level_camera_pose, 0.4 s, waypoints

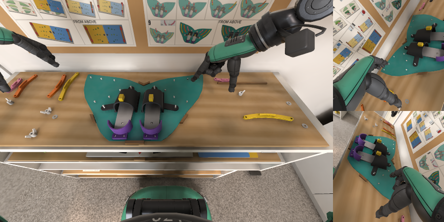R 137 252 280, 0 100 -1, -91 1 41, 69, tips 15 -11 123, 16 104 124, 6 43 78, -10 41 66, -21 39 60. L -348 201 258, 0 100 0, -53 0 -85, 96, tips 15 12 123, 21 -106 124, 4 -106 125, -13 -107 122, -28 -104 102. Base. Head 0 43. Camera 391, 0 82 58, 100 0 0
R534563320500600499409501541069t500500500i500500500m500500500r500500500l500500500 L413550315500600500447500415096t500500500i500500500m500500500r500500500l500500500 B500500500 E500500

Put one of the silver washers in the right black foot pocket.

R536563320500600499410501543066t500504501i500495501m500500497r500500499 E500499
